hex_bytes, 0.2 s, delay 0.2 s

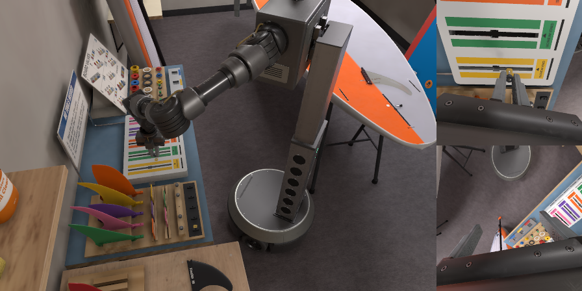R 100 597 1374, 0 100 0, -47 0 -88, 110. L -282 1006 898, 1 100 0, 100 -1 -3, 13. Base. Camera 1105, -1 73 68, 100 1 0

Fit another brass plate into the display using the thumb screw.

8008008008008008000008F67548AB8068007C5FFF800800800
